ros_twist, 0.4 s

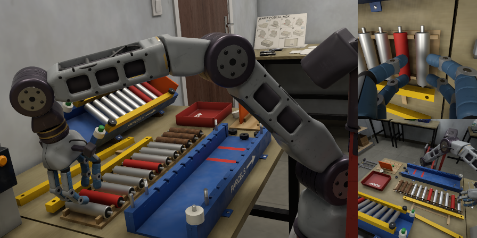R 755 382 71, -1 -28 -96, -1 96 -28, 28, tips 18 -22 147, 18 22 147, -18 22 147, -18 -22 147. Camera 205 887 434, 48 -83 -30, -88 -47 -10

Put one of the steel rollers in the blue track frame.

twist: {linear: {x: 0.002, y: -0.001, z: -0.026}, angular: {x: 0.00, y: 0.00, z: 0.00}}
gripper: {position: 0.028}
thumb: {thumb_x: 0.000, thumb_y: 0.000, thumb_z: 0.000}
index: {index_x: 0.000, index_y: 0.000, index_z: 0.000}
middle: {middle_x: 0.000, middle_y: 0.000, middle_z: 0.000}
ring: {ring_x: 0.000, ring_y: 0.000, ring_z: 0.000}
